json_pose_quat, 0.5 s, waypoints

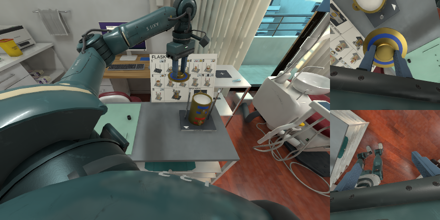R 374 -303 476, 0 0 -100, 0 -100 0, 110. L 484 329 290, 0 -1 -100, -100 7 0, 39. Base. Head 42 45. Camera 90 55 537, 52 47 -71, 67 -74 0
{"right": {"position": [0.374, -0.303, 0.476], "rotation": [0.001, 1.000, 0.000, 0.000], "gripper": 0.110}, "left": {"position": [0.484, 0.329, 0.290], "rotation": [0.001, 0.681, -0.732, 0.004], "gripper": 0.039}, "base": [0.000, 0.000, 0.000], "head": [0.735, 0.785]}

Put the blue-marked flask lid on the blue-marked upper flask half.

{"right": {"position": [0.373, -0.303, 0.476], "rotation": [0.000, 1.000, 0.000, 0.000]}, "left": {"position": [0.544, 0.223, 0.273], "rotation": [0.002, 0.682, -0.731, 0.002], "gripper": 0.031}}
